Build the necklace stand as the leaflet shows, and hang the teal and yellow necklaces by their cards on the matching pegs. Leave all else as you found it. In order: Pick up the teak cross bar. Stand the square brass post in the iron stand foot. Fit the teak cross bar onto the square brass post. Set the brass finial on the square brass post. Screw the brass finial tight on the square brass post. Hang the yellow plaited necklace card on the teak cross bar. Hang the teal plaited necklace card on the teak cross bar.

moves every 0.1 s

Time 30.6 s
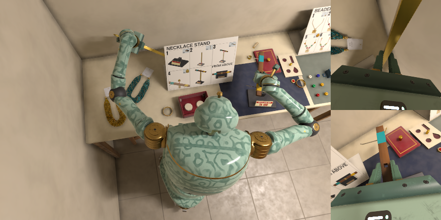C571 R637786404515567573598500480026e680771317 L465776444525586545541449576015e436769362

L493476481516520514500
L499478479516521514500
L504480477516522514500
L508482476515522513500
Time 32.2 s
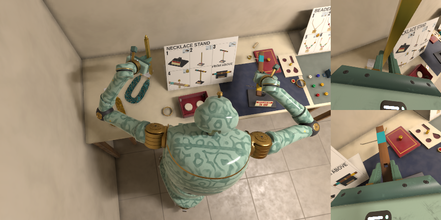C571 R637786404515567573598500480026e680771317 L478749406545556570584500446015e420776339

hold
L501499499
L500500500500500499500
L500499499
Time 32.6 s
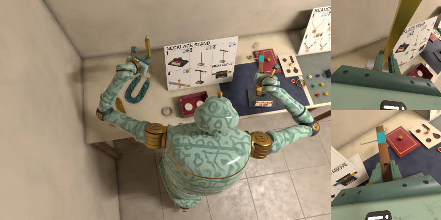C571 R637786404515567573598500480026e680771317 L478749406545556570584500446015e420776340

hold
hold
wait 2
B499497502
B497492505
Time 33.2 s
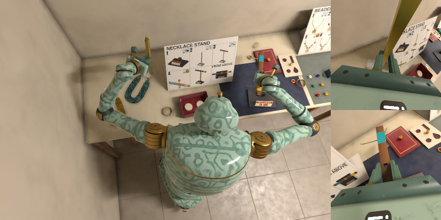C571 R637786404515567573598500480026e680771317 L478749405545556570584500446015e420776339

L501498499501500500500 B495488508
B494484511
B492480514
B491477516
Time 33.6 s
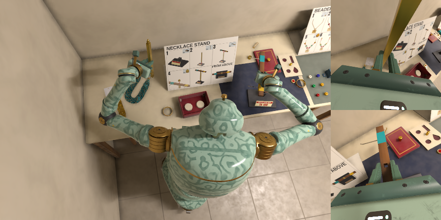C571 R639786404512567573599500483026e685771318 L480749400543555571586500449015e424776332

B489473518
B488469521
B487466524
B486463525
